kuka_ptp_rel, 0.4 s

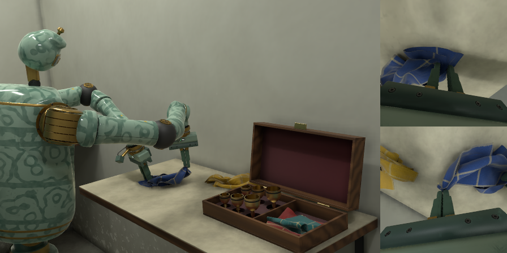R joints 84 11 -73 64 103 -114 33, 610 -77 64, 7 -2 -100, -80 59 -7, 1. L joints 104 14 -117 103 90 -75 113, 491 28 20, 28 -2 -96, 8 100 0, 17. Torso joints 262. Base. Camera -373 -1504 586, 57 80 -21, 80 -59 -8

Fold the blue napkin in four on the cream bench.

R: GRIP(0.0)
L: PTP_REL {A1 0.05, A2 0.00, A3 0.06, A4 -0.10, A5 0.14, A6 -0.01, A7 -0.15}
L: GRIP(12.2)
